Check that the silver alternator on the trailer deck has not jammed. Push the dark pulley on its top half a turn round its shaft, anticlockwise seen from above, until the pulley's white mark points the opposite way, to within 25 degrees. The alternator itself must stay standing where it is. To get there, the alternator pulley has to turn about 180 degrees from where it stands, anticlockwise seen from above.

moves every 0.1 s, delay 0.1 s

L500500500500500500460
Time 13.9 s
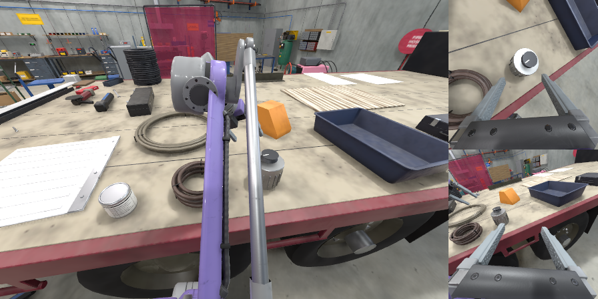C537 R579567251519529594593527473080e470577193 L519571358548581533587459473080e490563247

L504500507502501501460
L510499518506503503460
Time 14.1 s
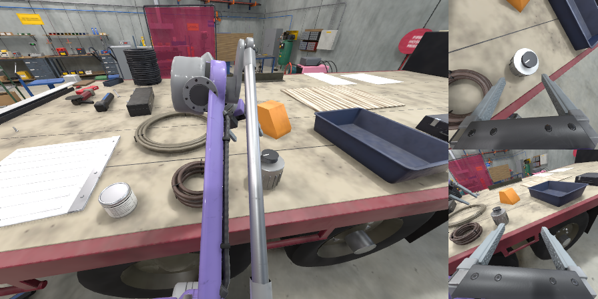C537 R579567251519529594593527473080e470577193 L520571358548581533587460473080e490563247

L518500527509505505460
L525502533512506506460
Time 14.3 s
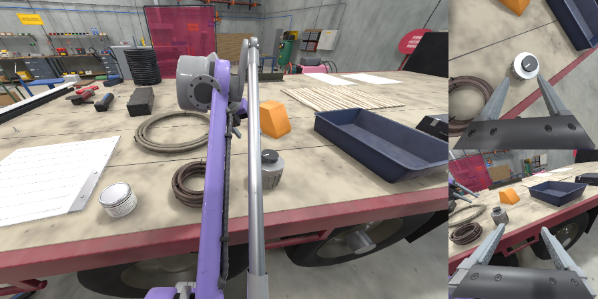C537 R579567251519529594593527473080e470577193 L524571365546581537588465466046e488562251

L529506530514507506460
L531511520515508506468
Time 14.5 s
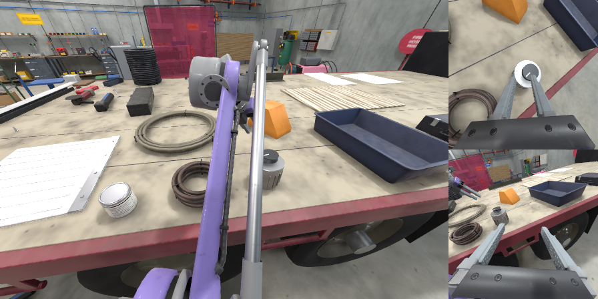C537 R579567251519529594592527473080e470577193 L528571370545579541587471461025e488562252

L527516508515508507500
L522519497515507507500
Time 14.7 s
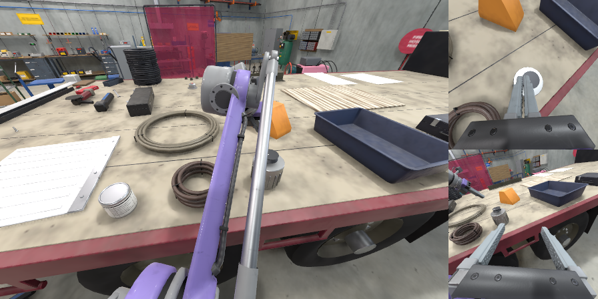C537 R579567251519529594592527473080e470577193 L535574374544577547586480453000e486562253

L518519490515507506500
L514520486514507506500
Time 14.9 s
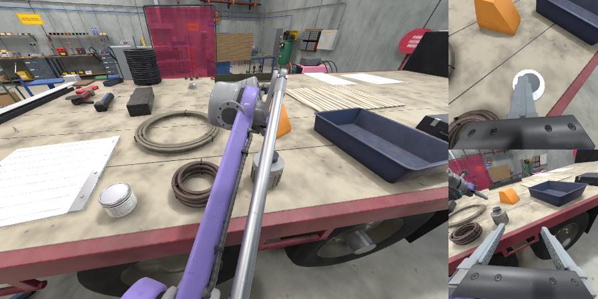C537 R579567251519529594592527473080e470577193 L540579372542572555583493445000e480563246

L512521484514507507500
L511521484514508507500
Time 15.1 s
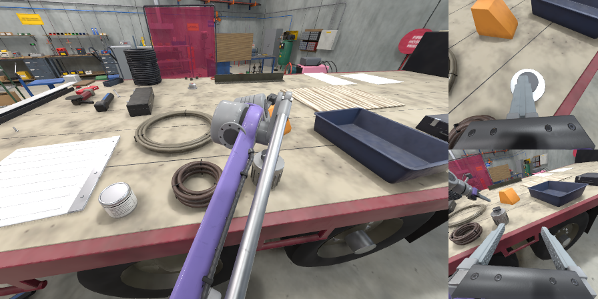C537 R579567251519529594592527473080e470577193 L542583370542570559581500442000e478564243

L511520488512507506500
L510518496510505505500
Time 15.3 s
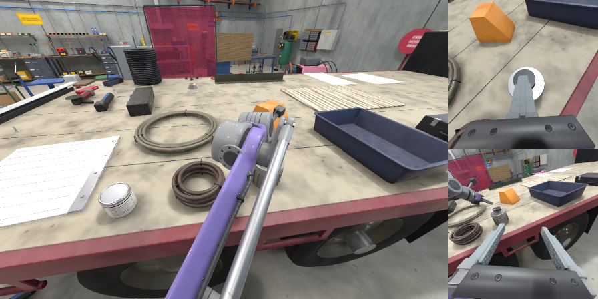C537 R579567251519529594593527473080e470577193 L544587366542565563578511438000e473566238

L508513501506503503500
L504507503503502501500
